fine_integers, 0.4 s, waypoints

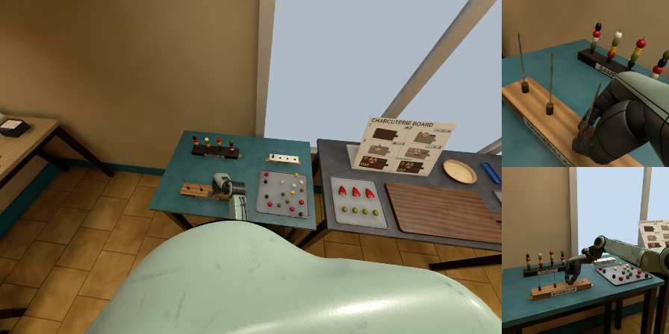R 582 9 52, 8 38 -92, 99 -11 4, 2, tips 20 41 149, 22 70 151, 8 54 76, -13 52 67. Base. Camera 97 -24 927, 53 -19 -83, -34 -94 0
58171,942,5195,-21299,-19174,-4676,167,1980,4132,14887,2175,7046,15054,792,5371,7605,-1347,5189,6731,0,0,0

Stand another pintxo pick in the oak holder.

58135,528,5595,-21298,-19174,-4677,711,2010,3578,14885,2079,7617,15044,792,5371,7705,-1347,5189,6831,-4,0,-1
